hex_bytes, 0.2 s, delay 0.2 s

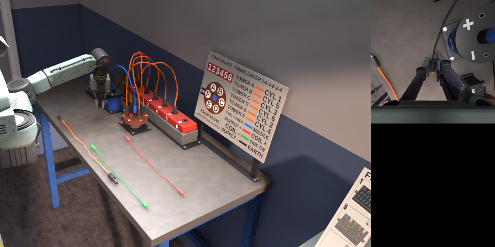R -353 843 1626, -10 98 18, 95 3 32, 11. Base. Camera 909, 3 50 87, 100 -7 0

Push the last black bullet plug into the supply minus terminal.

8FB7908387AAAD2774FFF800800800
